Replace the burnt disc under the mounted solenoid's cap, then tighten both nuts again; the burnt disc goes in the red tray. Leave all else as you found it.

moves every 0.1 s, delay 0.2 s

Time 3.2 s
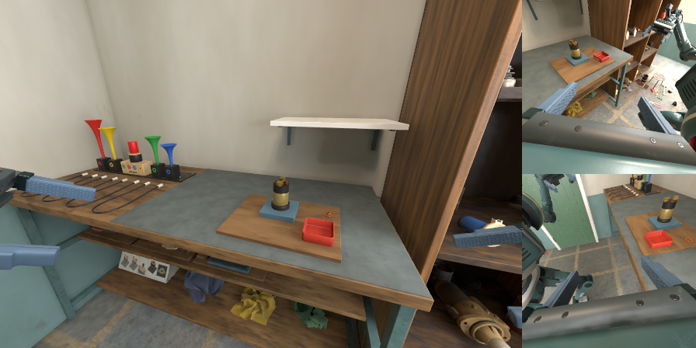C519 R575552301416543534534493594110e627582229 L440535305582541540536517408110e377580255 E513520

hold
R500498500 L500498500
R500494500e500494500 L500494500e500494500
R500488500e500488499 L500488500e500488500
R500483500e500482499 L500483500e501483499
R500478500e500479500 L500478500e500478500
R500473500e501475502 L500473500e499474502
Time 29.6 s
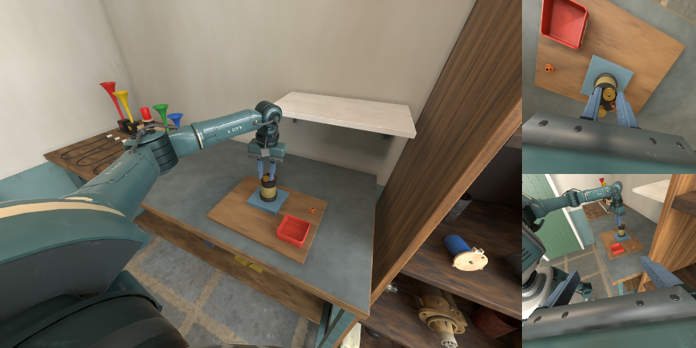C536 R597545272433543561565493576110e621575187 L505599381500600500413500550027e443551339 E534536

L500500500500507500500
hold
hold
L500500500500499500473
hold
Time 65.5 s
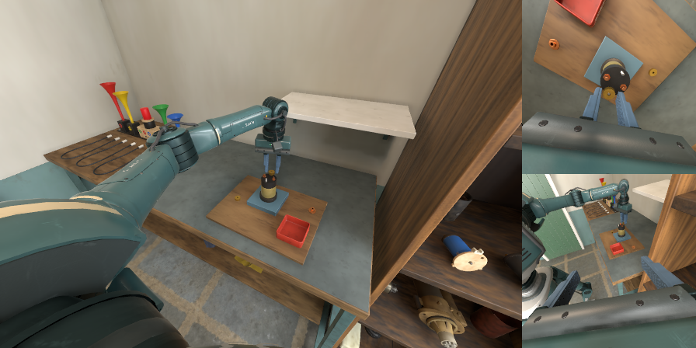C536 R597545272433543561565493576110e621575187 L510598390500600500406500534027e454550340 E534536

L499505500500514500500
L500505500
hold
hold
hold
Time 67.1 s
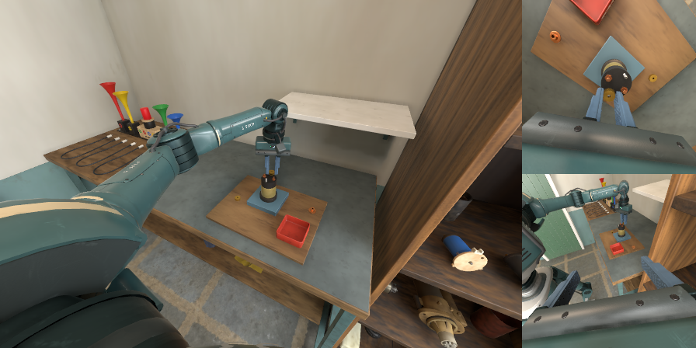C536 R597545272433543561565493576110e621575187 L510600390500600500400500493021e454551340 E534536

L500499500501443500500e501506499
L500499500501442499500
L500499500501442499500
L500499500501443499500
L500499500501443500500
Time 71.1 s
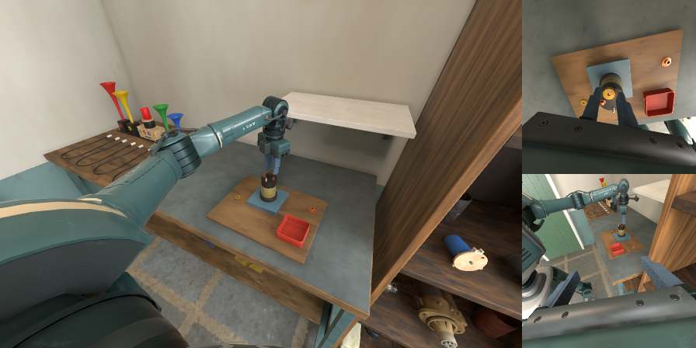C536 R597545272433543561565493576110e621575187 L510598390500600500544500410028e455553340 E534536

L500500500500557500500
L500500500500557500500
L500500500500557500500
L500500500499556501500
L500501500499557501500
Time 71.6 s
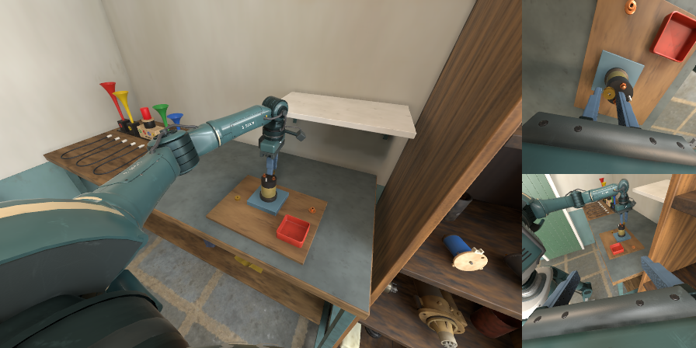C536 R597545272433543561565493576110e621575187 L510598391500600501445501417028e454552340 E534536

L500502500499557500500
L500502500500558500500
L500502500500557500500
L500502500499557500500
L500502500499557500500
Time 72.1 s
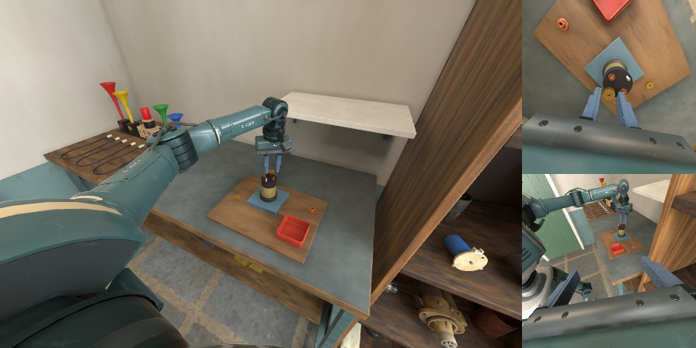C536 R597545272433543561565493576110e621575187 L510599390500600501400500494028e454551340 E534536

L500502500500544500500
L500501500500522500500
L500500500500507500500
hold
hold
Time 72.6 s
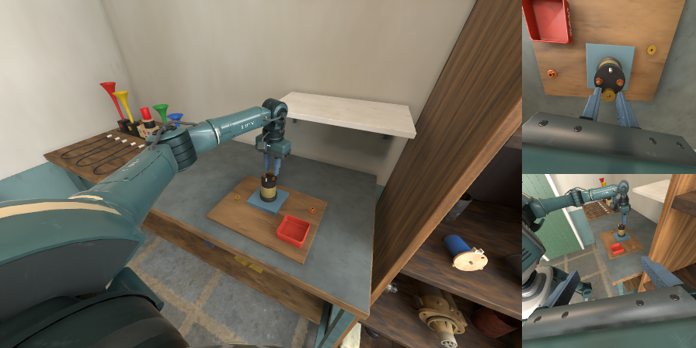C536 R597545272433543561565493576110e621575187 L510600391500600500421500561028e454550340 E534536

L500500500500499500473
hold
hold
hold
L500500500500488500500
L500500500500466500500
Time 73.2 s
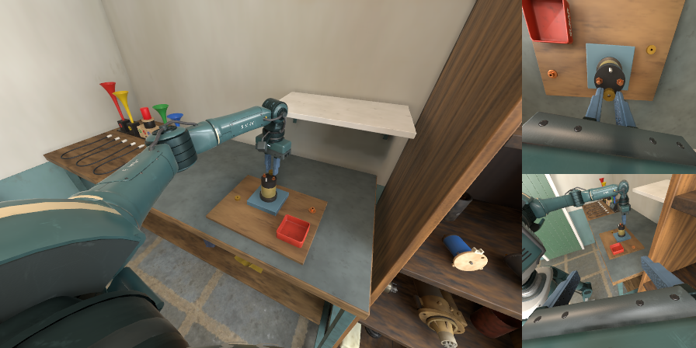C536 R597545272433543561565493576110e621575187 L510599391500600500421500561021e454550340 E534536

L500500500500449500500
L500500500501443500500
L500500500501442500500e501506499
L500500500500442500500
L500500500500442500500
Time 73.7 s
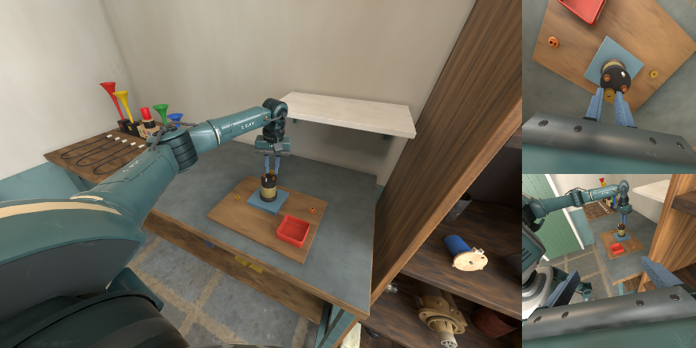C536 R597545272433543561565493576110e621575187 L510599391500600500400500502021e454551340 E534536

L500500500501441500500
L500500500501442500500
L500499500501443500500
L500499500501442499500
L500499500501442499500
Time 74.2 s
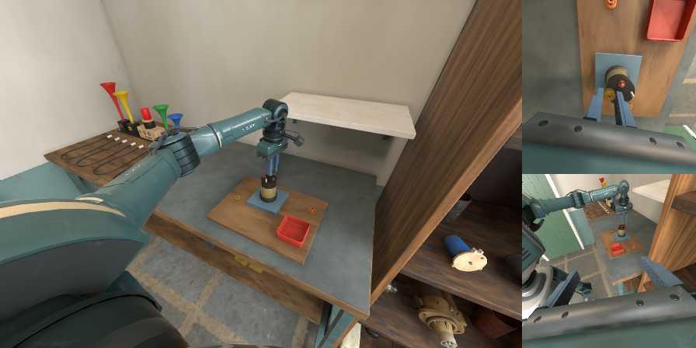C536 R597546272433543561565493576110e621575187 L510600390500600500448500415021e455553340 E534536

L500499500501442499500
L500499500501442500500
L500499500501442500500
L500499500501442500500
L500499500501441500500
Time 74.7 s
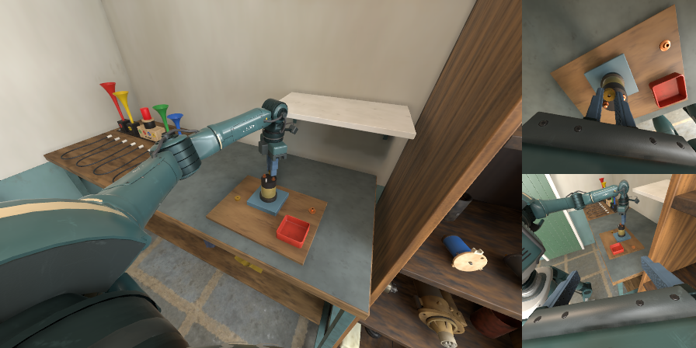C536 R597546272433543561565493576110e621575187 L510600390500600500556500417021e455555340 E534536

L500499500501441500500
L500499500501442500500
L500499500501442500500
L500498500501442500500
L500498500500441500500
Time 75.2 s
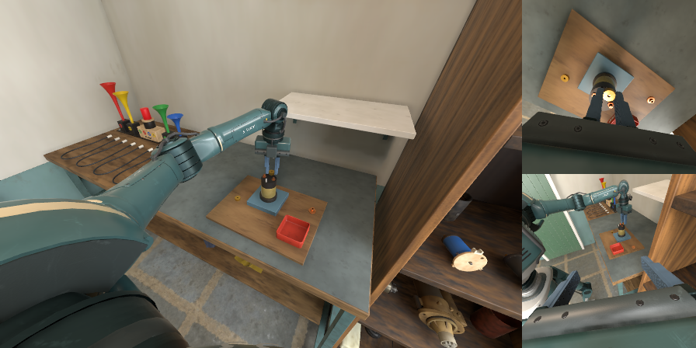C536 R597546272433543561565493576110e621575187 L510600390501600500600499507021e455557339 E534536

L500497501500441500500
L500496501501441500500e505506499
L500495501501454500500
L500495500500477500500
hold
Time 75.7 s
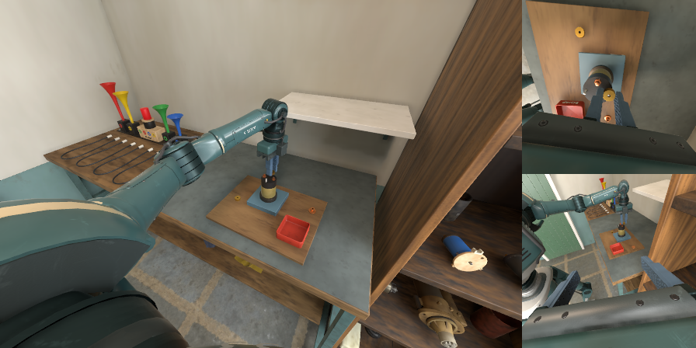C536 R597545272433543561565493576110e621575187 L510600390500600500544500590021e457559339 E534536

hold
L500495500501500500510
L500495500501500500506
hold
L500502500
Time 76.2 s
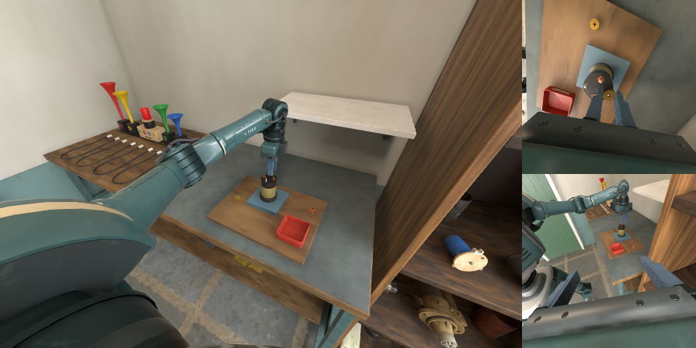C536 R597545272433543561565493576110e621575187 L510599390500600500533500594025e457559338 E534536

L500502500499504500500
L500500500499524500500
L500499500499545500500
L500499500500555501500
L499500500500558501500
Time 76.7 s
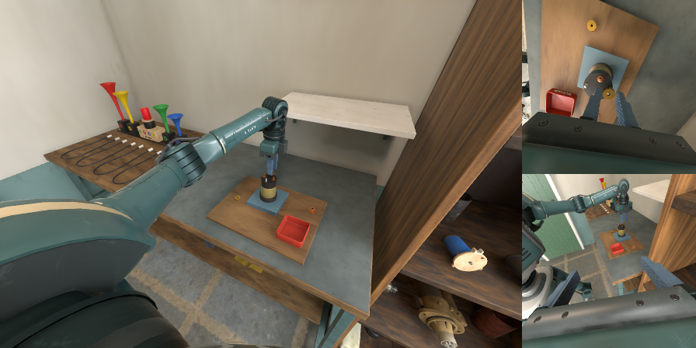C536 R597545272433543561565493576110e621575187 L510598391500600500554500584027e457558339 E534536

L500500500500558500500
L500500500499558500500
L500500499499559500500
L500500500500558500500
L500500500500558500500
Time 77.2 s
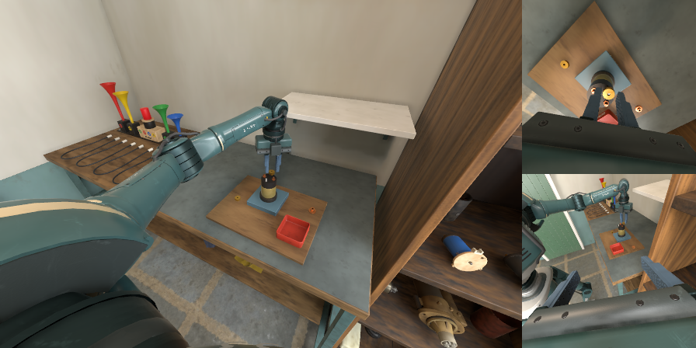C536 R597545272433543561565493576110e621575187 L510598390500600500600500497027e456555340 E534536

L500500500500557500500
L500500500499558501500
L500500500499558501500
L500500500499558500500
L499500500500557500500
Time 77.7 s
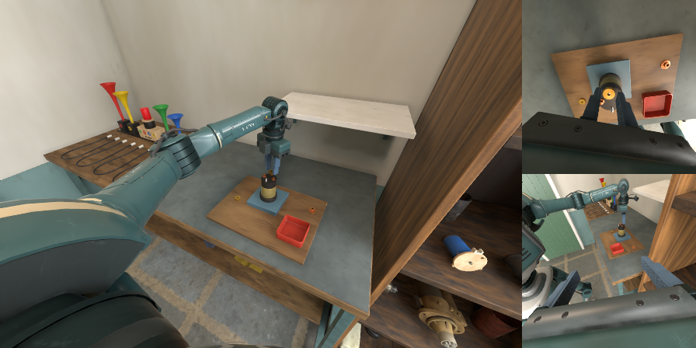C536 R597545272433543561565493576110e621575187 L510598390500600500556500417027e455554340 E534536

L500500500500558500500
L500500500499558500500
L500500500499558500500
L500500500500559500500
L500500500500558500500
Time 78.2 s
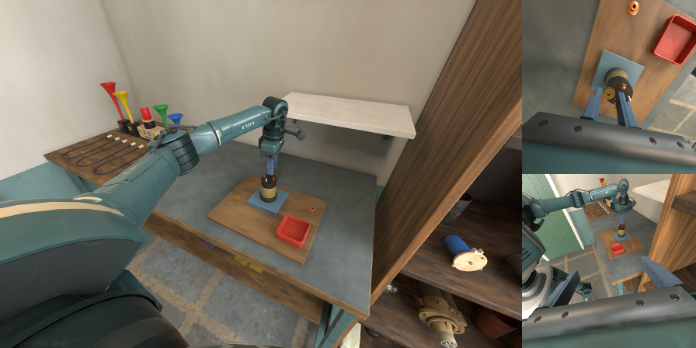C536 R597545272433543561565493576110e621575187 L510598390500600500447500415027e454552340 E534536

L500500500499559501500
L500500500499558501500
L501500500500557500500
L500499500500558500500
L499500500499555500500
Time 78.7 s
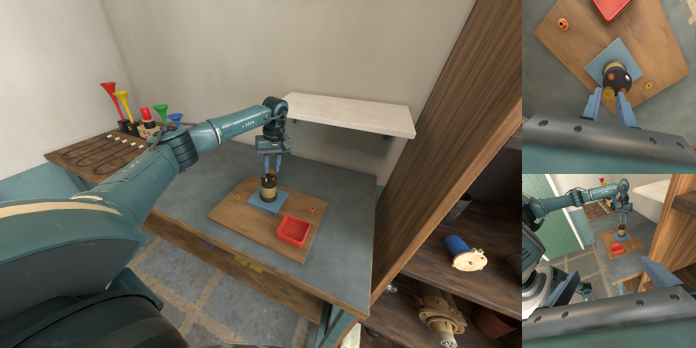C536 R597545272433543561565493576110e621575187 L510598390500600500400500493027e454550340 E534536

L500504500499534500500
L500507500500514500500
L500506500
hold
hold
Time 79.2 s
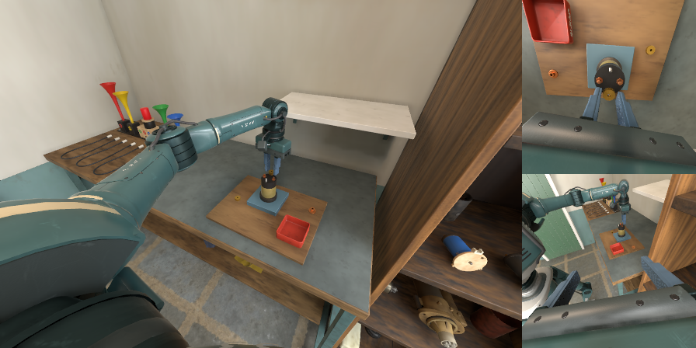C536 R597545272433543561565493576110e621575187 L510600390500600500421500562027e454550340 E534536

hold
L500500500500500500473
hold
hold
L500500500
L500500500500487500500
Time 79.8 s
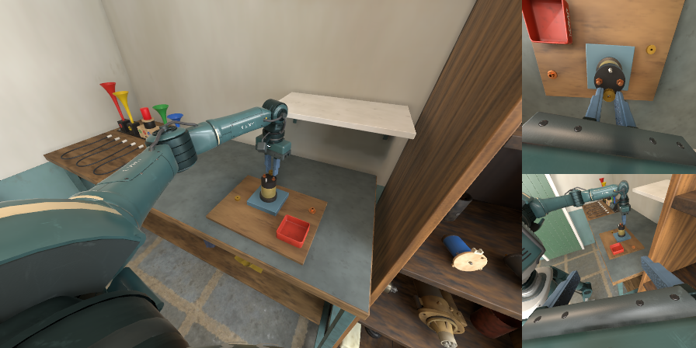C536 R597545272433543561565493576110e621575187 L510600390500600500421500561021e454550340 E534536

L500500500500465500500
L500500500500449500500e501506499
L500500500501443500500
L500500500501443500500
L500500500501443500500
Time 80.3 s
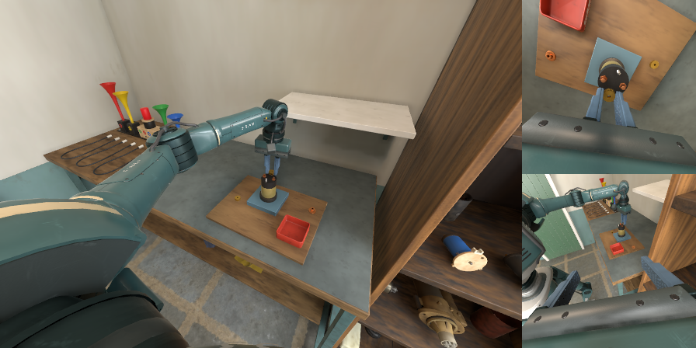C536 R597545272433543561565493576110e621575187 L510600390500600500401500514021e454552340 E534536

L500500500500442500500
L500500500501442499500
L500500500501442499500
L500499500501443500500
L500499500501443500500
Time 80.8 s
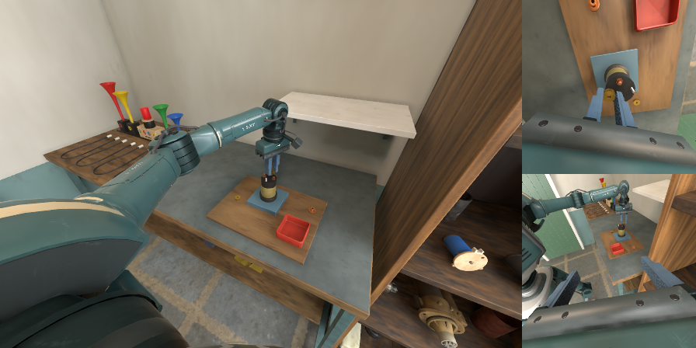C536 R597545272433543561565493576110e621575187 L510600390500600500438500422021e455553340 E534536

L500499500501443499500
L500499500501443499500
L500499500501442500500
L500499500501442500500
L500499500501443500500
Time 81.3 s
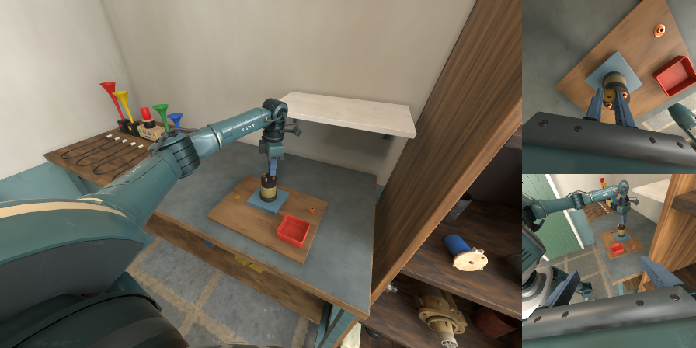C536 R597545272433543561565493576110e621575187 L510600390500600500525500403021e455554340 E534536

L500499500501443500500
L500499500501443500500
L500499500501443500500
L500499500501443500500
L500499500501442500500
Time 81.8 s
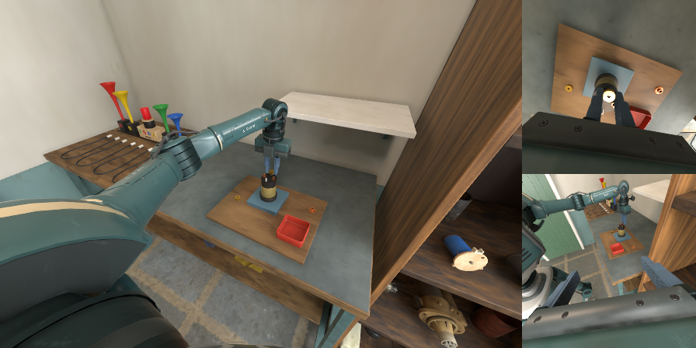C536 R597545272433543561565493576110e621575187 L510600390500600500598500482020e455556339 E534536

L500499500501442500500
L500499500500443500500e504507498
L500499500500443499500
L500498500501442499500
L500497500501442500500
